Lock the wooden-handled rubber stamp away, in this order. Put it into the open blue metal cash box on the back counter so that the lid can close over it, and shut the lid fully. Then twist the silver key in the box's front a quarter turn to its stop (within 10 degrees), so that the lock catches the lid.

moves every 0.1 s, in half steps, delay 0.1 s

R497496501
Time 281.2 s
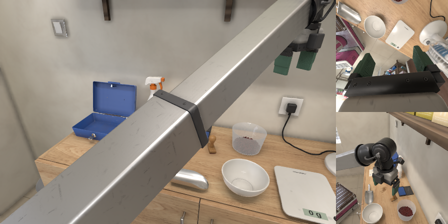C527 R590539393500600500589500546094e572500379

R489504505504506498500
R477518513508516496500
R467532521512524493500
R462540525513530492500
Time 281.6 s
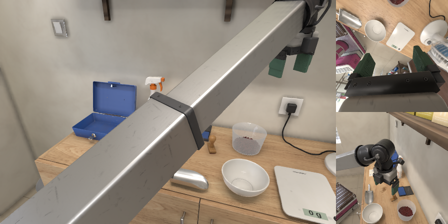C527 R587542395502600504592497539094e569502379

R459544526514532490500
R456544526515532491500
R456542526517532489500
R459542526517534489500
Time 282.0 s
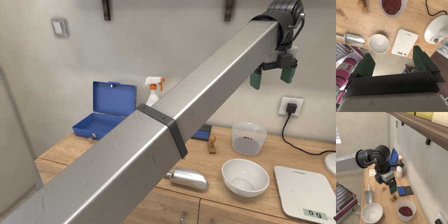C527 R579553400511599513598487516094e558512379

R459542526515534491500
R458542527515532491500
R458542527515532491500
R459542526515532491500
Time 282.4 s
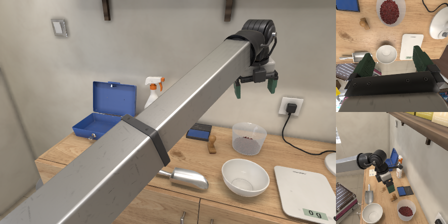C527 R570562406522595520597480490094e544523380

R457542525517532489500
R457542525517534489500
R457544525515534491500
R459542526515532491500
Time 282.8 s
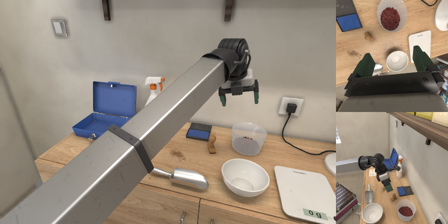C527 R562572412534591524590476463094e531534382

R460542524515532491500
R457542525515532491500
R458542523515532491500
R457542525515532491500
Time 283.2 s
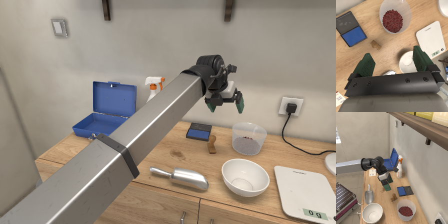C527 R554582417546585524576476440094e517546387

R458542523515534491500
R458542523517534489500
R458542523517532489500
R457544525515532491500
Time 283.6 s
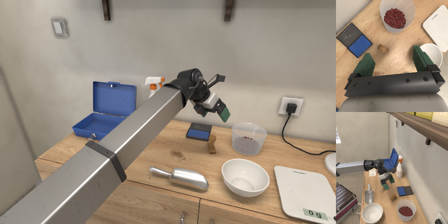C527 R545592422558579521557479420094e504557392

R458540523515534491500
R457542522515534491500
R460542521515532491500
R462542521515532491489
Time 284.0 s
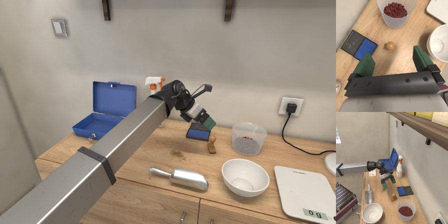C527 R537602427568572514534486407094e492569399

R475544517515532491500
R488544514515532491476
R508542510513530492500
R527536503512526493500
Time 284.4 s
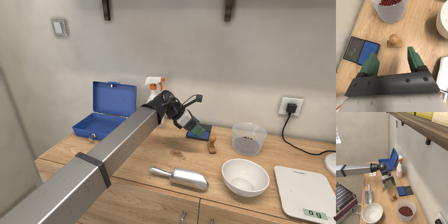C527 R533612430575566505511496401070e484581406

R526522500508516496500
hold
R501496498
R498496499
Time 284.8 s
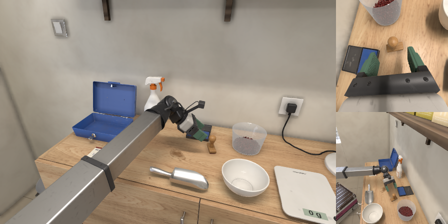C527 R537616431577564501501500400070e487587410

hold
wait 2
R496492499
hold
hold
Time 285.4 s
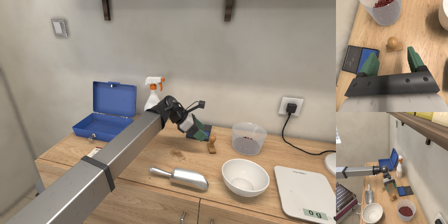C527 R537616431577564501501500400070e487587410

hold
R517512497500498500491
R534526496500498500482
R539530495500498500500
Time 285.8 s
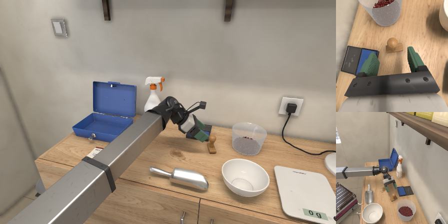C527 R540618430576564501502500400070e488588409

R534528496500496500478
R528522497
R520516499
R509506501
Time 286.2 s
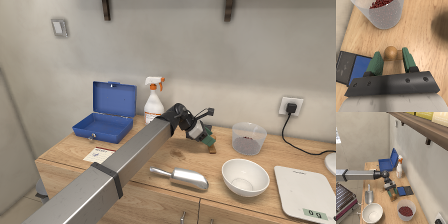C527 R547624430576565503504500400048e495594408

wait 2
R498496499500500500460
R498496499500500500460
R498496499500500500460
R497496501500500500464
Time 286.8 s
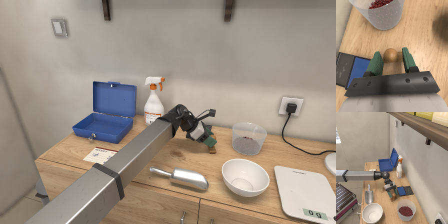C527 R548625430576565503504500400036e497595408

hold
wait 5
R498476499493492500500
R497454501483484501500
R497438501477478502500
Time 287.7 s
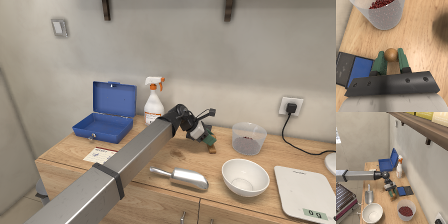C527 R548623430576565503506498400029e497593408

R497434501474474502500
R494434501473474504500
R488440504473474504500
R478448507473474504500
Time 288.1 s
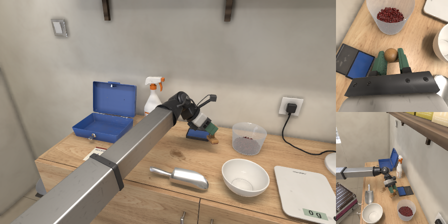C527 R547610430574567504524480405029e498581407

R470458509472474503500
R458470513473474501500
R447478515474474502500
R436488520473472504500
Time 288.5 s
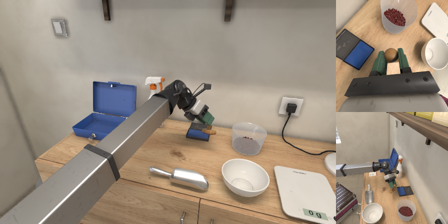C527 R541602432571570505542463417029e493572409

R427498524473472504500
R424502524473474504500
R424502524473474504500
R424502524473474504500
